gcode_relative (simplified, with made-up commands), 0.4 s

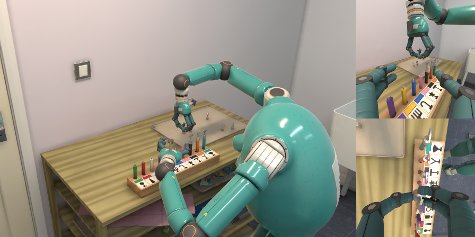R 442 -140 174, -8 0 -100, -90 43 8, 6, tips 0 -12 128, 12 12 130, -12 11 130. L 431 6 184, 18 -98 -5, -98 -18 -7, 80, tips 0 49 145, 12 -48 147, -12 -48 147. Base. Camera -15 1279 977, 29 -85 -45, -94 -34 3

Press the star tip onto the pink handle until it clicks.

T1 G91 G1 X-6.3 Y38.3 Z-26.3 A1.5 B0.4 C15.7 S0.0
T2 G91 G1 X0.0 Y0.0 Z0.0 A0.0 B0.0 C0.0 S80.3
